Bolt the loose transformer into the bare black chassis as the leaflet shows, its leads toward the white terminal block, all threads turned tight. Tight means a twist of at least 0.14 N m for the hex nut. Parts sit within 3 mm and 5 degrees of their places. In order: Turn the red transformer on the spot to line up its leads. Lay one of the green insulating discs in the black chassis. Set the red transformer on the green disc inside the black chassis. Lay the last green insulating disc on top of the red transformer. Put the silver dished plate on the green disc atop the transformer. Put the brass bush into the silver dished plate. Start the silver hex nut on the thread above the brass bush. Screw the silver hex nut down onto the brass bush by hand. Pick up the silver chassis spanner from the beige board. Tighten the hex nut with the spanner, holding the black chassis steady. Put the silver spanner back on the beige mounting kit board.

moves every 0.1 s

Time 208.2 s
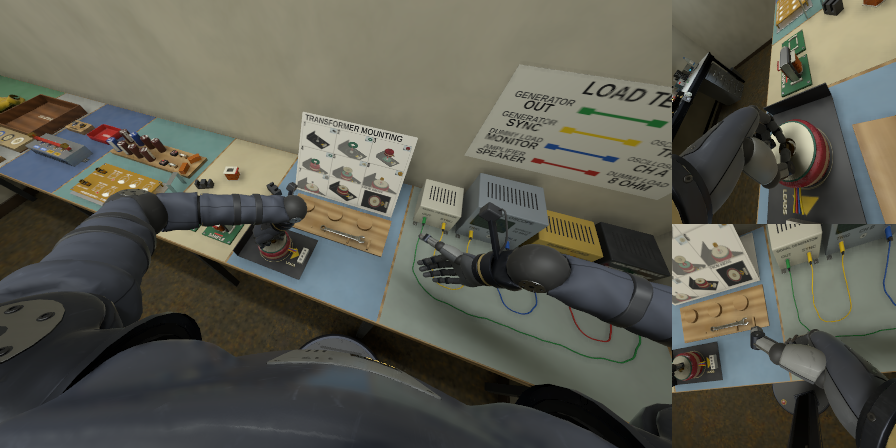C557 R549626300419558499549570552030t586561587i521606624m504607625r487607621l471603603e637564238 L446667342500600499600500500003t517467607i518442609m506456574r490460566l478461559e407586312 E510557

Lt500497497i501505497m500500497r500499498l501499498
Lt501492496i501506496r500500497l501499497
Lm500500497
Lt501492496i501507496m500500497r500500497l501499498
Lm500500497r500500497l501499498
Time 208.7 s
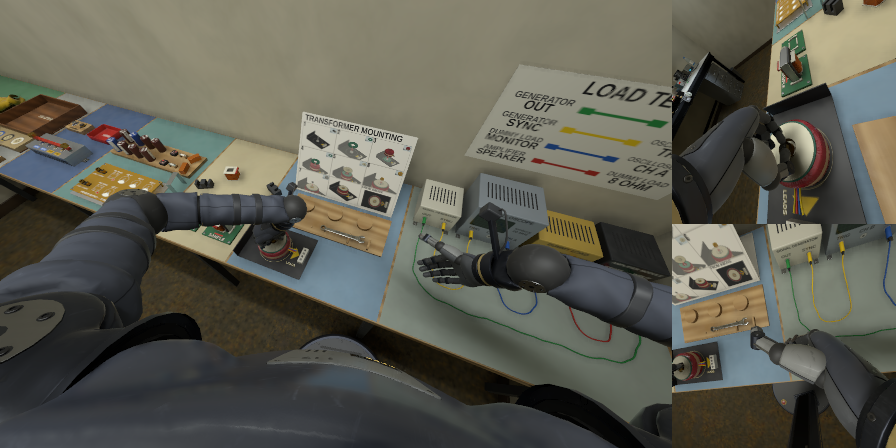C557 R549626300419558499549570552030t586561587i521606624m504607625r487607621l471603603e637564238 L446667342500600499600500500002t517466606i518443608m506456571r490460563l479460556e407586311 E510557

Lm500500497l500500498
Lm500500497r500500497l500500498
L499500500501515500500
L499500501501537500500m500500497r500499497l500499498
L499500501500551500500e478481495
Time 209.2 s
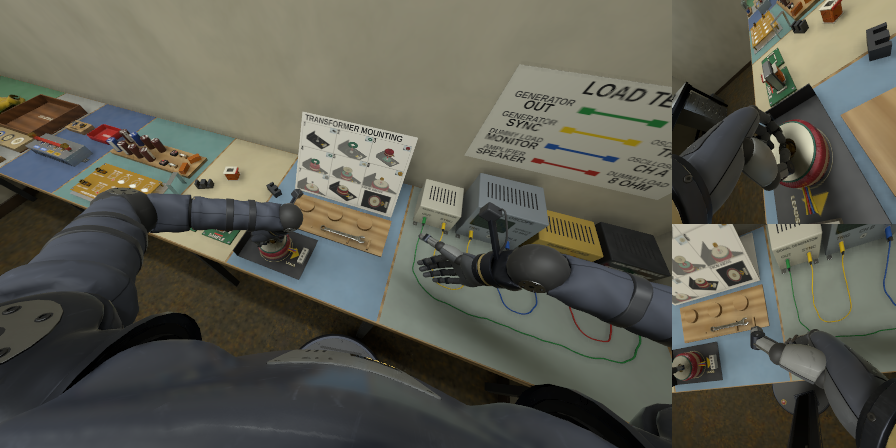C557 R549626300419558499549570552030t586561587i521606624m504607625r487607621l471603603e637564238 L446667342500600500594500465002t517466606i518442608m507456566r490459558l478459553e403584311 E510557

L499500502500555500500i502508496m500500497r500499498l500499498
L499500502500555499500e470476488
L499500502500556499500
L499500502500556499500t501492496m500499499r500499499l500499499e469476481
L500500502501556499500
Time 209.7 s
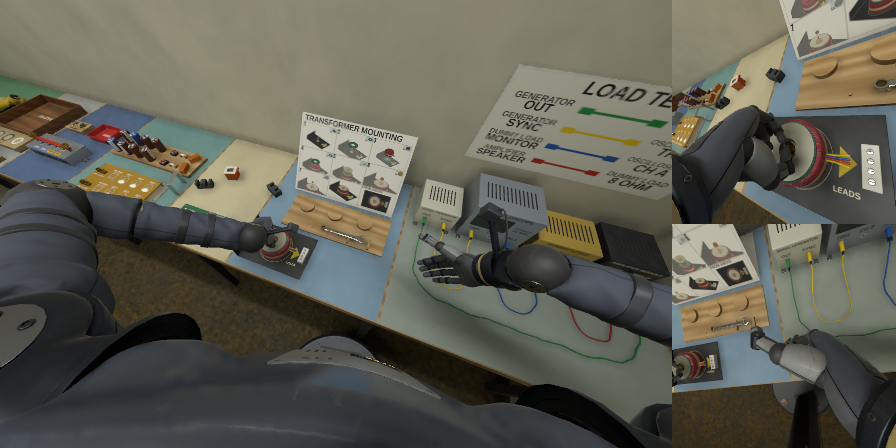C557 R549626300419558499549570552030t586561587i521606624m504607625r487607621l471603603e637564238 L446667343501600499516499401002t518466607i520443608m507456563r490458556l478458551e388571304 E510558

L500500502501555499500e477476483
L500500501500555499500e483480486
L500501501500556499500
L501501501500556499500
L502500501501555499500
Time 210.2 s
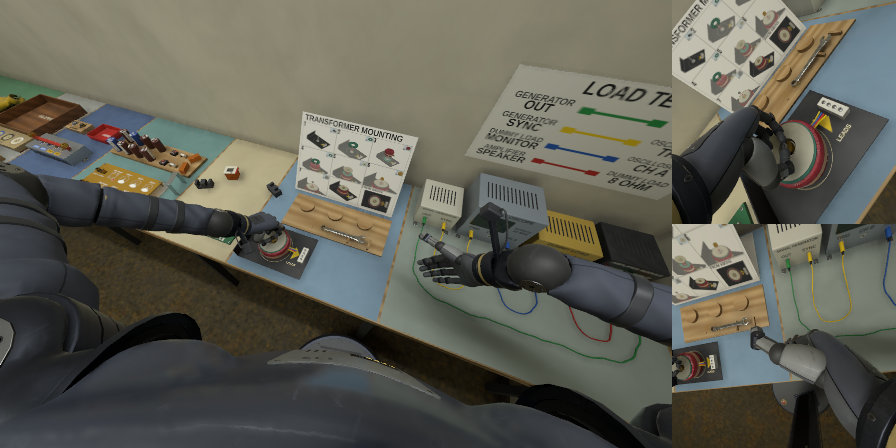C557 R549626300419558499549570552030t586561587i521606624m504607625r487607621l471603603e637564238 L447667343501600499422500437002t518466606i520443608m506455563r490458556l478458551e383559301 E510558

L501500502501555499500e528481532
L501500502500556499500e525494524
L501500501499556500500e521510517
L501500500500555500500e519522514
L501500500500555500500e520528512
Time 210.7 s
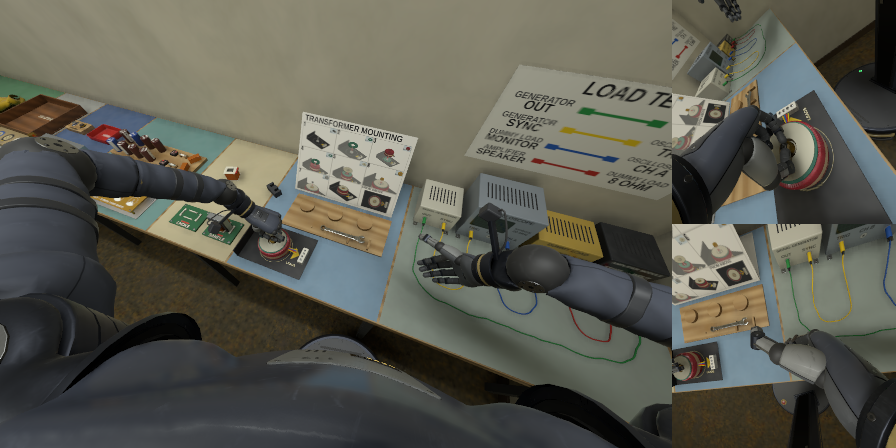C557 R549626300419558499549570552030t586561587i521606624m504607625r487607621l471603603e637564238 L447667343501600499407502536002t518466606i520443608m506455563r490458556l478458551e394559312 E510558

L500501500500555500500e525526513
L500501500500555500500
L500501500500541500500
L500500501500518501500
hold
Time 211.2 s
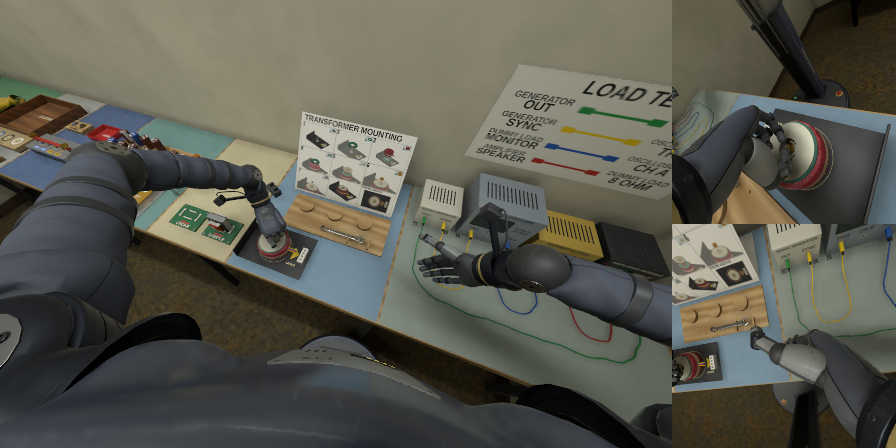C557 R549626300419558499549570552030t586561587i521606624m504607625r487607621l471603603e637564238 L446667342500600498451501587002t518466606i520442608m506455563r490458556l478458551e406566319 E510557

hold
Lt501493497r500499500
Lt501497499i500504498
Lt500501500i501500500r500501500
Lt500502500i500498500r500501500
Lt500504501i500497500
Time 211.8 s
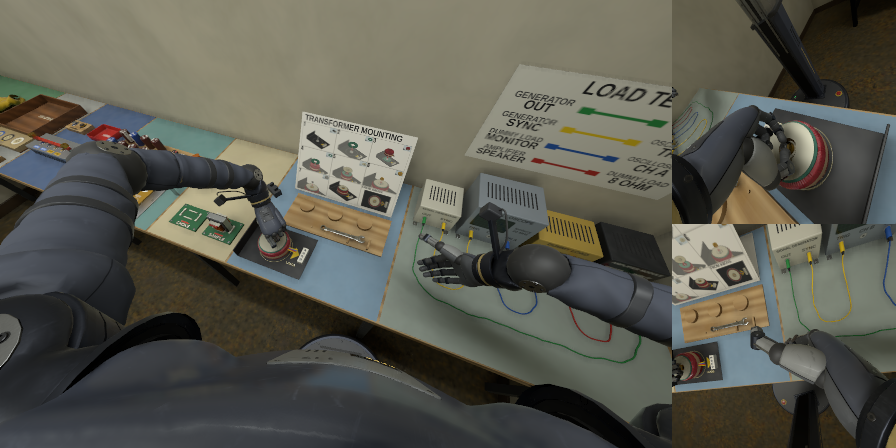C557 R549626300419558499549570552030t586561587i521606624m504607625r487607621l471603603e637564238 L446667342499600499451501587003t518466606i520442608m506455563r490458556l478458551e406566319 E510557

Lt500504500i499497500
Lt500502500
Li500498500
Li500498500m500501503r500501502l500501501
Li499498499m500501507r500501506l501503503
Li499499499m500502507l500502504
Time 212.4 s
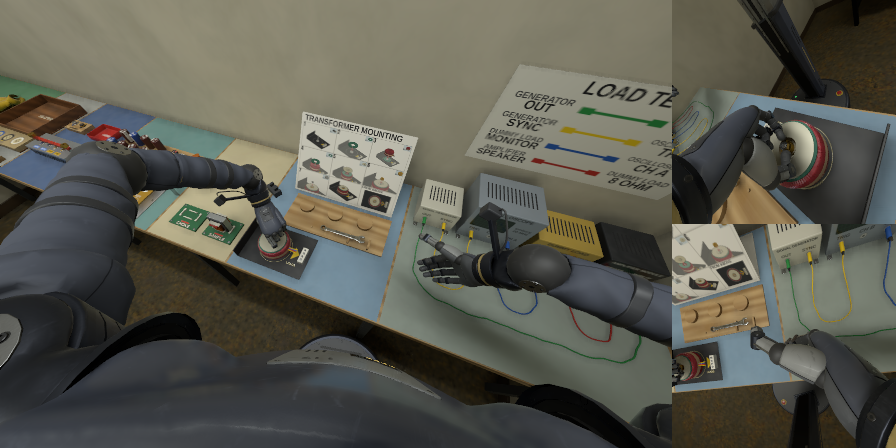C557 R549626300419558499549570552030t586561587i521606624m504607625r487607621l471603603e637564238 L447667343500600499450501587008t518470606i519437608m507456566r490459558l478459552e407566319 E510557

L500500500500486500500m500501507l501502506
L500501500500463500500m500500505r500500502
L499500500500449500500r500500502l501500504
L499499500501445500500r500500502l500500502
L499499500501444501500m500500501r500500502l500500502
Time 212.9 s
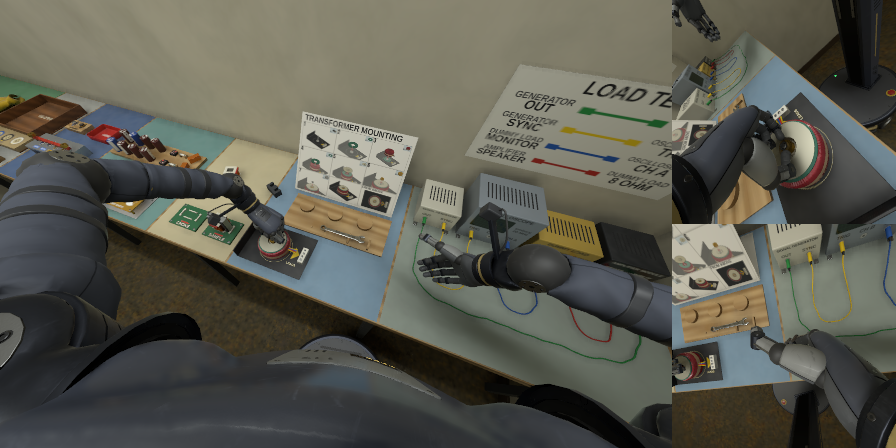C557 R549626300419558499549570552030t586561587i521606624m504607625r487607621l471603603e637564238 L447667343500600499407500538008t518470606i518437608m507457573r490459564l479461558e393564310 E510557

L499500501501443501500r500500502
L501499501501443500500
L502499500501444500500
L501499501501451499500e506476510
L499499501501461500500
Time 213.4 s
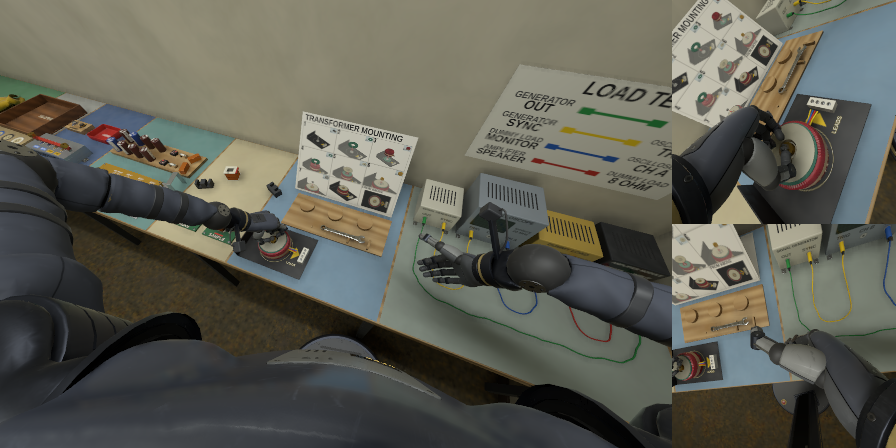C557 R549626300419558499549570552030t586561587i521606624m504607625r487607621l471603603e637564238 L447666343501600499419500441008t518470606i518436608m507457574r490459565l479461560e387554307 E510557

L498500500500468501500t500499500e500500500
L498500500500469501500e495509494
L498501500500461501500e494523490
L499501500501451501500e495535488
L499500499500446502500e505537496
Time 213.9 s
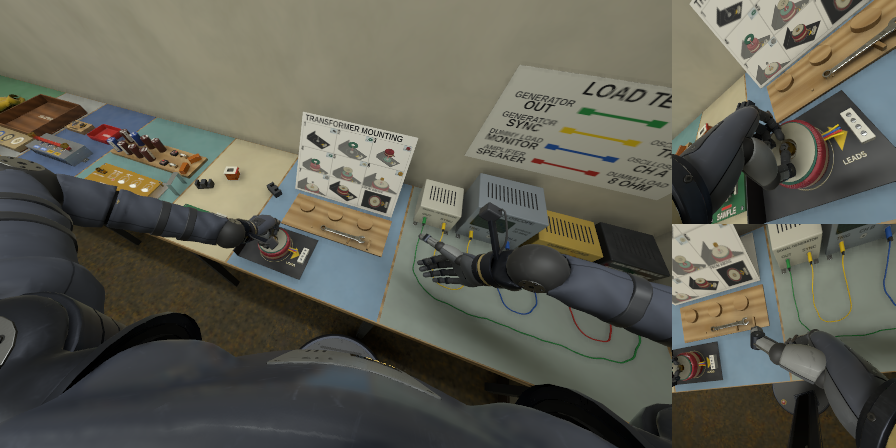C557 R549626300419558499549570552030t586561587i521606624m504607625r487607621l471603603e637564238 L446667343500600499479499402007t517469606i518436608m507457574r490459565l479461560e385563303 E510557

L499500499500444501500
L500500500501444501500
L501500500501444502500e532525519
L501500500500444502500
L501500501501444501500e532520515
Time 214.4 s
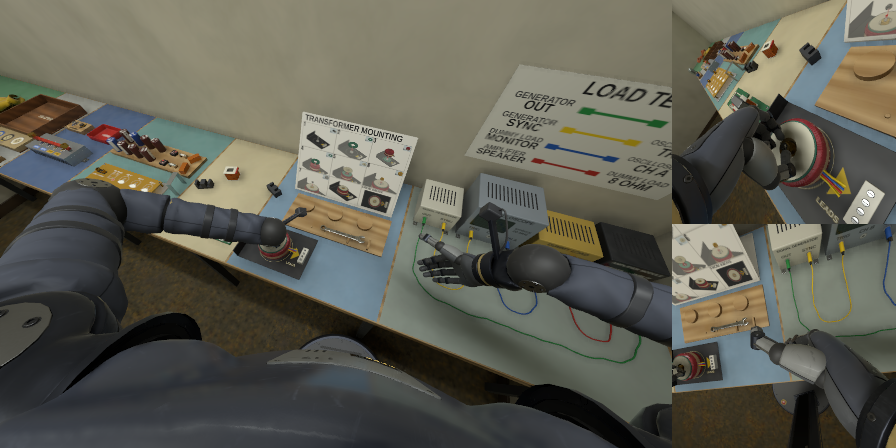C557 R549626300419558499549570552030t586561587i521606624m504607625r487607621l471603603e637564238 L445667342499600498567499425007t518469606i518436608m507457574r490459565l479461560e398578309 E510557

L501500501501444501500
L501499501501447501500
L501500500500465501500
hold
L500500501500498500500
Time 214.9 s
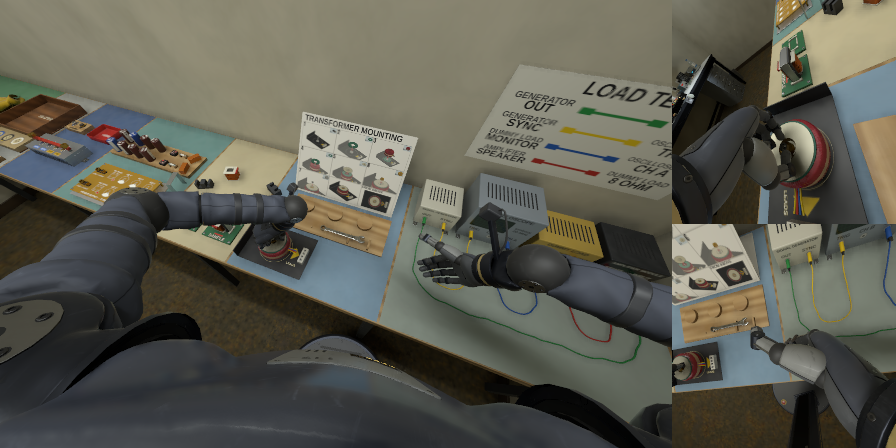C557 R549626300419558499549570552030t586561587i521606624m504607625r487607621l471603603e637564237 L446667342499600498600501499007t518469606i518436608m507457574r490459565l479461560e407585312 E510557

hold
Lt500497500i500503500
Lt500496500i500505500
L501499501t500496500
Lt500502500i500505500
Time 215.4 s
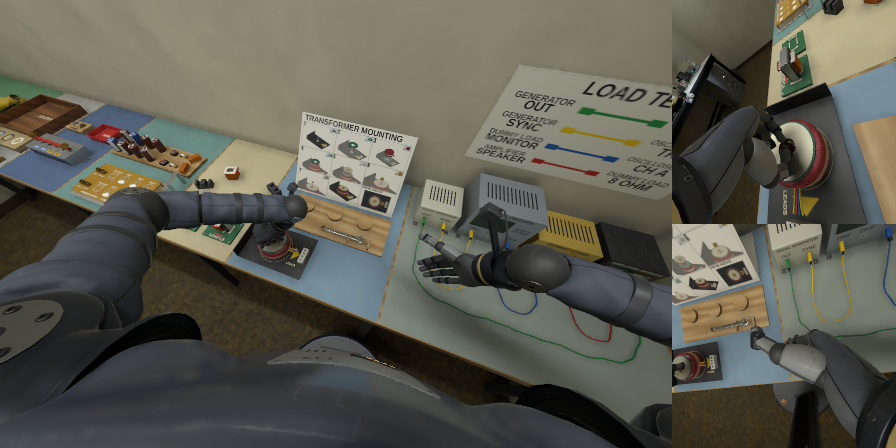C557 R549626300419558499549570552030t586561587i521606624m504607625r487607621l471603603e637564238 L446667342499600498600501500003t517467607i518440608m507457574r490459565l479461560e407585312 E510557

Li500505500
Lt500502500i500501500
Lt500497498i500502498m500500499l500500499
Lt501493497i501504497m500500497r500500497l501500497
Lt501492496i501506496
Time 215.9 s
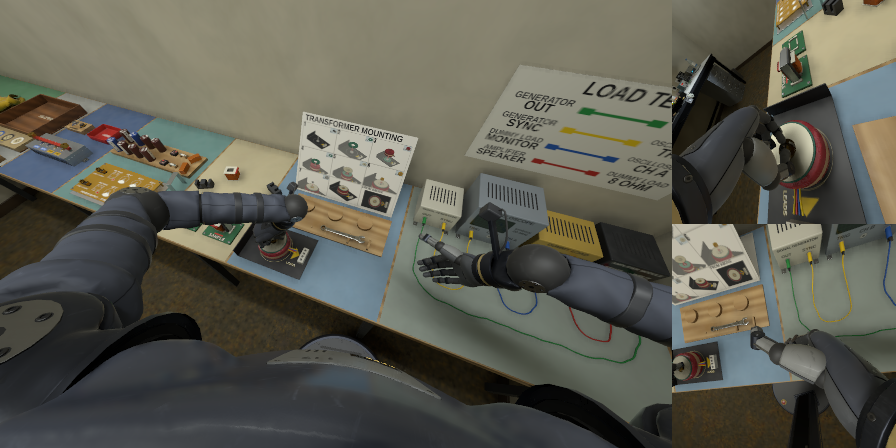C557 R549626300419558499549570552030t586561587i521606624m504607625r487607621l471603603e637564238 L446667342499600498600501500002t517467606i518443607m507457573r490459565l479461559e408585312 E510557

Lt501494497m500500497
Lt501493497i502508496m500500497r500500497l501500497
Lm500500497
Lm500500497r500500497
Lm500500497r500500497l500500498
